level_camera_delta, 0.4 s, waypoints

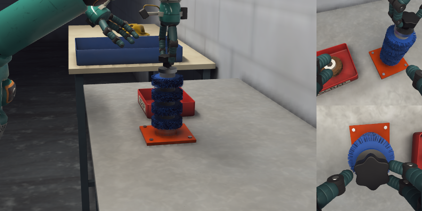R 31 231 1226, -1 100 -1, -17 0 99, 46, tips 0 -31 145, 12 33 147, -12 31 147. L -95 206 1357, 74 65 -19, -24 0 -97, 104, tips 0 61 146, 12 -60 147, -12 -60 147. Base. Camera 464, 0 29 96, 100 0 0

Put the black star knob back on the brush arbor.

R498500500500398501509t500496500i500502500m500505499 L500500500500500500501t500500500i500500500m500500500 B500500500
